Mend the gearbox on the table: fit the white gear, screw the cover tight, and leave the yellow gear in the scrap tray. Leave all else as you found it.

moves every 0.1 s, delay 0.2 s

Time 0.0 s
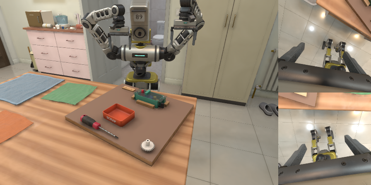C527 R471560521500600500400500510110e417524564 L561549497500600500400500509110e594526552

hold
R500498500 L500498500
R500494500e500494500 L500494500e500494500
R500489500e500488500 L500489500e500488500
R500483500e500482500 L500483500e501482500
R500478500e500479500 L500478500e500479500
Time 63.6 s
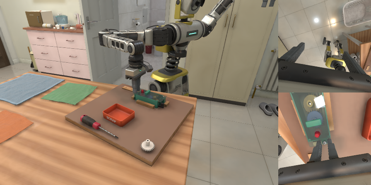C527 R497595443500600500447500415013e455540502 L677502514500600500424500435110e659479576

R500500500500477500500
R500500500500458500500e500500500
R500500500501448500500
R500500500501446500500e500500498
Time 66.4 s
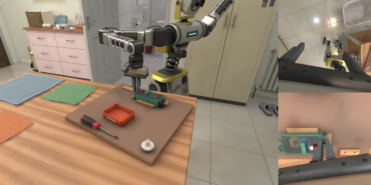C527 R497594443500600500401500517010e455538502 L677502514500600500424500435110e659479576

R500500500500468500500
hold
hold
R500500500500500500500
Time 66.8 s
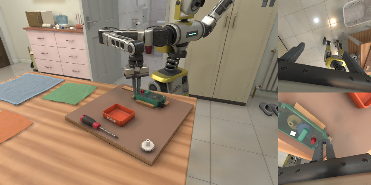C527 R497594443500600500405500469010e455537502 L677502514500600500424500435110e659479576

hold
hold
R500500500500500500509
hold
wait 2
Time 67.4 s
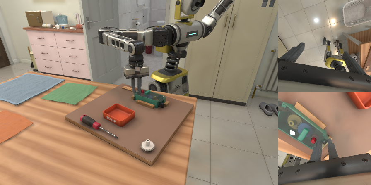C527 R497594443500600500405500468019e455537502 L677502514500600500424500435110e659479576

R500500500500504500500
R500500500500522500500e499503501
R500500500500542500500
R500501500500552500500e499502500
R500500500500554500500
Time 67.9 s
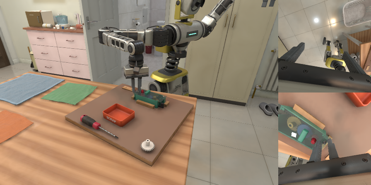C527 R497594443500600500401500490019e455538502 L677502514500600500424500435110e659479576

R500500499500554500500e499502500
R500500500500554500500
R500500500500554500500e499501501
R500500500500554500500
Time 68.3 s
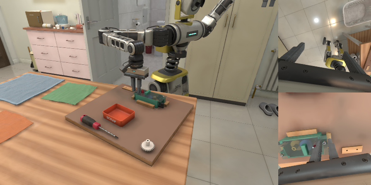C527 R497594443500600500423500563019e455538502 L677502514500600500424500435110e659479576

R500500500500554500500e499501501
R500500500500554500500e500503501
R500500500500554500500
R500500500500554500500e501501501
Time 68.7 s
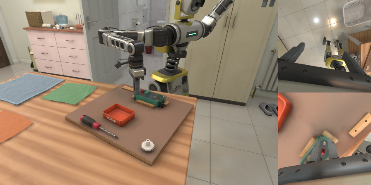C527 R497594443500600500481500598019e455538502 L677502514500600500424500435110e659479576

R500500500500554501500
R500500500500554501500e500502500
R500500500500554500500
R500500500500554500500e500502500
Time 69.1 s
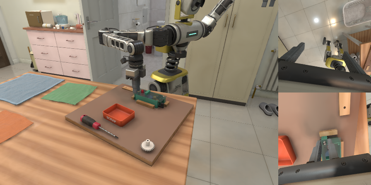C527 R497594443500600500557500582019e455538502 L677502514500600500424500435110e659479576

R500500500500554500500
R500500500499553500500e501502501
R500500500500554500500
R500500500500554500500e500502500
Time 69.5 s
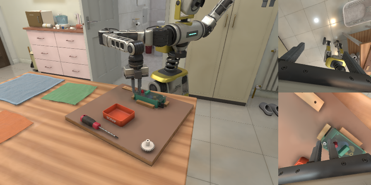C527 R497594443500600500599500517019e455539502 L677502514500600500424500435110e659479576

R500500500500554500500
R500500500500554500500e500501500
R500500500500554500500e500502500
R500500500500554500500
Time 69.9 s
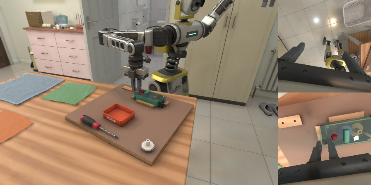C527 R497594443500600500575500434019e455539502 L677502514500600500424500435110e659479576

R500500500500554500500e500502500
R500500500500554500500
R500500500500554500500e500502500
R500500500500550500500
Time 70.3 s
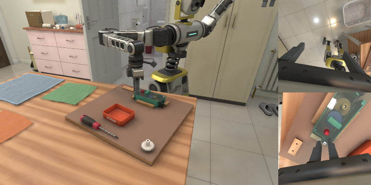C527 R497594443500600500505500400019e455540502 L677502514500600500424500435110e659479576

R500500500500531500500
R500500500500512500500
hold
hold
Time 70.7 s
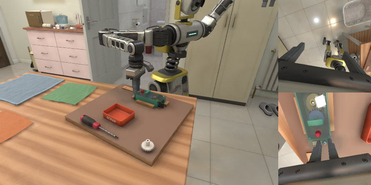C527 R497594443500600500450500413019e455539502 L677502514500600500424500435110e659479576

R500500500500499500490
hold
hold
hold
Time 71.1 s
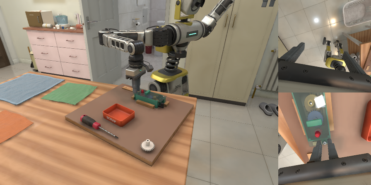C527 R497594443500600500450499414010e455539502 L677502514500600500424500435110e659479576

R500500500500497500497
R500500500501478500506e500502498
R500500500501457500500
R500500500500448500500e500501501
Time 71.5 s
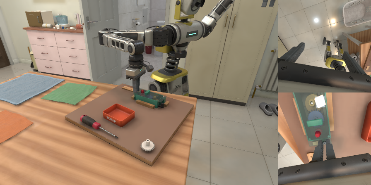C527 R497594443500600500454500411009e455539502 L677502514500600500424500435110e659479576

R500500500500446500500
R500500500500445500500e500500500
R500500500500445500500
R500500500500446500500e500501501
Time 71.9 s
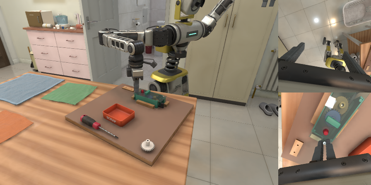C527 R497594443500600500538500408010e455539502 L677502514500600500424500435110e659479576

R500500500500446500500
R500500500500445500500e500501501
R500500501500445500500
R500500501500446500500e500500501
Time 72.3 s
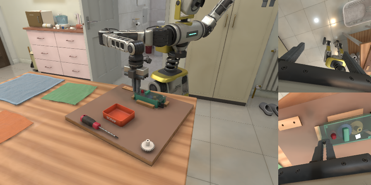C527 R497594443500600500589500454010e455539502 L677502514500600500424500435110e659479576

R500500501501446500500
R500500501501445500500e500500500
R499500501500445500500
R499500501500445500500e500501502
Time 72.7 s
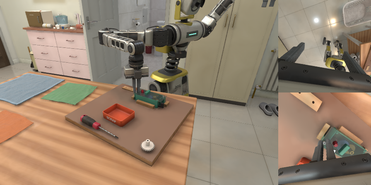C527 R497594443500600500595500532010e455539502 L677502514500600500424500435110e659479576

R499500500500446500500
R499500500500446500500e500499500
R499500500500445501500e500500499
R499500500500445501500
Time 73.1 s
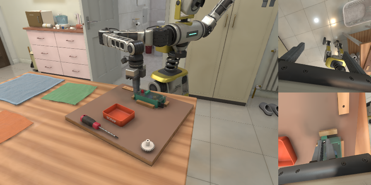C527 R497594443501600500543500590010e455539502 L677502514500600500424500435110e659479576

R499500500500445500500e500499499
R499500500500446500500
R499500500500446500500e499500500
R499500500500445501500
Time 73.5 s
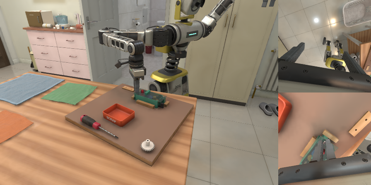C527 R497594443501600500455500589010e455538502 L677502514500600500424500435110e659479576

R499500500500445501500e499501499
R499500500500446500500
R499500499500446500500e499501500
R499500499500445500500
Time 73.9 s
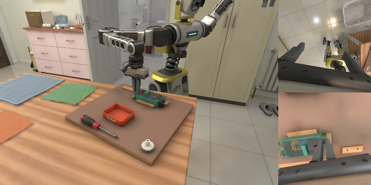C527 R497594443500600500405500530010e455538502 L677502514500600500424500435110e659479576

R500500500500449500500e500500499
R500499500500468500500
R500498500500488500500
R500498500
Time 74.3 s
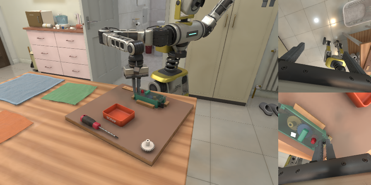C527 R497594443500600500406500467010e455538502 L677502514500600500424500435110e659479576

hold
hold
R500500500500500500511
hold
hold
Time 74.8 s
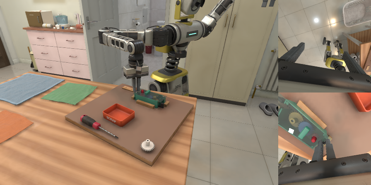C527 R497594443500600500407500463010e455538502 L677502514500600500424500435110e659479576

hold
R500500500
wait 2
R500492500500507500500
R502485499500516500500
R508486497500526500500
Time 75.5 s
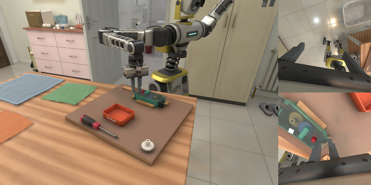C527 R497593443500600500407500463021e455538502 L677502514500600500424500435110e659479576

R515491495500534500500e500500483
R521496492500540500500e502501474
R525501491500542500500e502498471
R524503492500539500500e503497472
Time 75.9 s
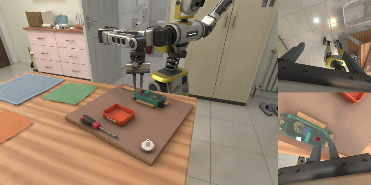C527 R501588442500600500400500504021e455537495 L677502514500600500424500435110e659479576

R520503493500533500500e503498477
R512502496500520500500e501500487
hold
hold
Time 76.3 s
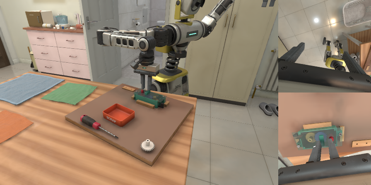C527 R510589438500600500416500554021e456536485 L677502514500600500424500435110e659480576

hold
R500506499
R499511499
R499512499
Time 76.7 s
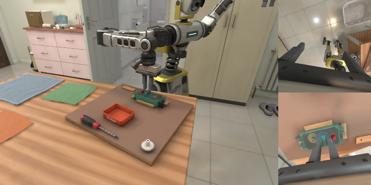C527 R511589438500600500417500556021e456536485 L677502514500600500424500435110e659479576

R499510500
hold
hold
hold
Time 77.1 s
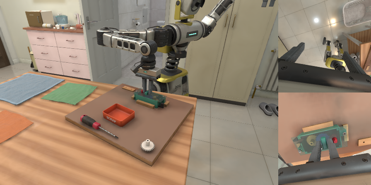C527 R511594438500600500417500556021e456536485 L677502514500600500424500435110e659479576

R500500500499500499479
hold
R500500500500500500500
hold
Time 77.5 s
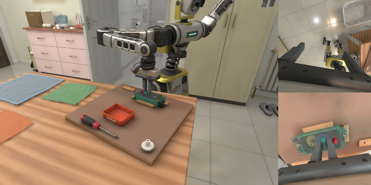C527 R511594438501600499417501556012e456536486 L677502514500600500424500435110e659479576

hold
R500500500
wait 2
R500497500
R500494500
R500492500
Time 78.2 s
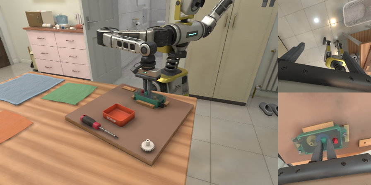C527 R511594438500600500417500556012e456536485 L677502514500600500424500435110e659479576

R500493500
R500496500
R500498500
hold
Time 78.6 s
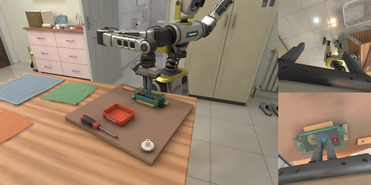C527 R511591438500600500417500556012e456536485 L677502514500600500424500435110e659479576

hold
R500493499
R501488497
R503488489
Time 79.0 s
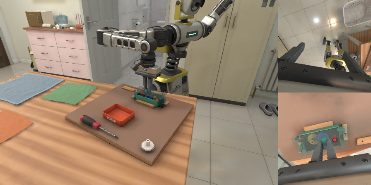C527 R511590438500600500417500556012e456536485 L677502514500600500424500435110e659479576

R505492479e505504478
R508496466
R510499456
R511500451
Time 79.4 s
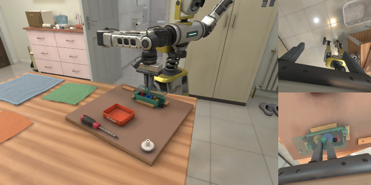C527 R512586432500600500417500556012e457536481 L677502514500600500424500435110e659479576

R511500452
R509502459
R507505468
R504512479
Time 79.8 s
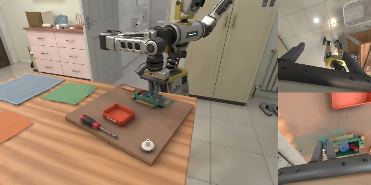C527 R517587410500600501417500556012e466537460 L677502514500600500424500435110e659479576

R502520488
R501528495
R501532499
R500526500
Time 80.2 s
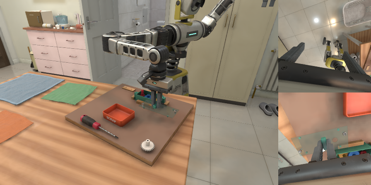C527 R518595403500600500417500556012e469537456 L677502514500600500424500435110e659479576

R500516500
R500507500
R500502500
hold
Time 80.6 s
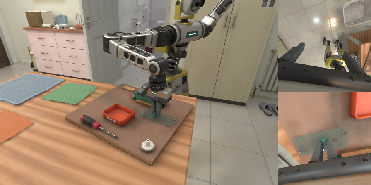C527 R518602403500600500417500556012e469537455 L677502514500600500424500435110e659479576

hold
R500500500500500500510
R500500500500500500509
hold
hold
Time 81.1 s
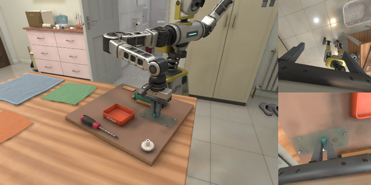C527 R518603403500600500417500556022e469537455 L677502514500600500424500435110e659479576

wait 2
R500490500
R500479501500500500503
R499475503
R498478507
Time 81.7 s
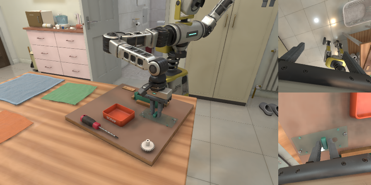C527 R518600403500600500417500556023e469537456 L677502514500600500424500435110e659479576

R497485516e491501511
R495492526e488501518
R493498537e484500527
R491502546
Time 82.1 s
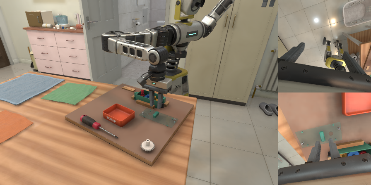C527 R518592407500600500417500556024e467537459 L677502514500600500424500435110e659479576

R491503549
R491502547
R492502538
R494502528
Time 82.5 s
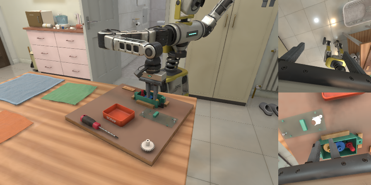C527 R514592425500600499417500556024e460536473 L677502514500600500424500435110e659479576

R497501515
hold
hold
hold
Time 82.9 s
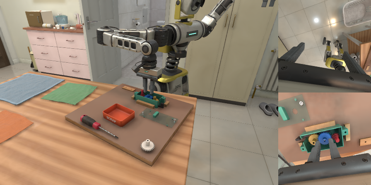C527 R512593438500600499417501556024e456534484 L677502514500600500424500435110e659479576

hold
R500507500
R500513499
R500513499e501503497
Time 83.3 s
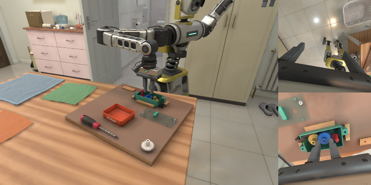C527 R512593437500600500417500556024e456534484 L677502514500600500424500435110e659479576

R500510500
hold
R500502501
hold
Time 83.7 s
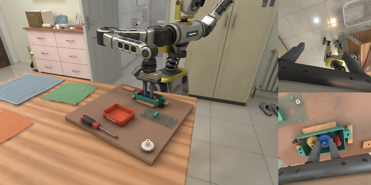C527 R512598437500600500417500556024e457535483 L677502514500600500424500435110e659479576

hold
R500500500500500500485
hold
hold
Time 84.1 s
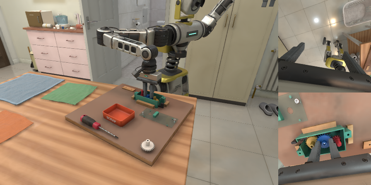C527 R512598437500600500417500556024e457535483 L677502514500600500424500435110e659479576

hold
hold
R500500500500500500496
R500500500500500500504
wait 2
R500495500
R499490500
R500483500
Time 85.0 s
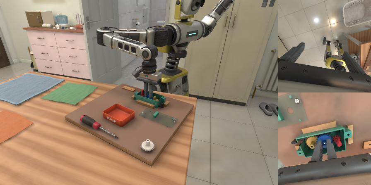C527 R512598437500600500417500556013e457535483 L677502514500600500424500435110e659479576

R499478500
R498474499
R497474496e501504497
R491481490
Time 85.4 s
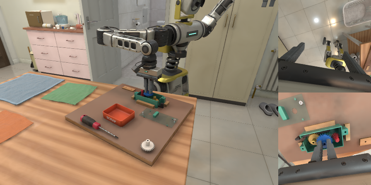C527 R512590437500600500417500556013e456534484 L677502514500600500424500435110e659479576

R484490482
R477496474
R473499470500500501500
R475503473
